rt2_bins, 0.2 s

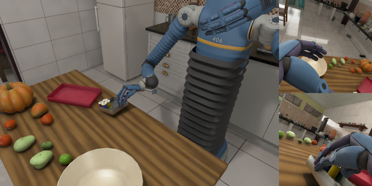R 646 -263 62, 74 -3 -68, 58 -48 66, 0, tips 17 39 144, 25 46 143, 5 44 142, -9 36 58. L 625 171 604, 4 -87 -48, -99 -10 10, 116, tips 15 27 139, 23 -111 142, 6 -111 142, -11 -111 137. Camera 1244 427 745, -61 -56 -55, -67 74 0

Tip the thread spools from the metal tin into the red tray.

0 127 133 116 109 119 126 255 128 128 128 128 128 128 128 128 128 128 128 128 128 128 128 128 128 128 0 128 128 128 128 128 128 128 128 128 128 128 128
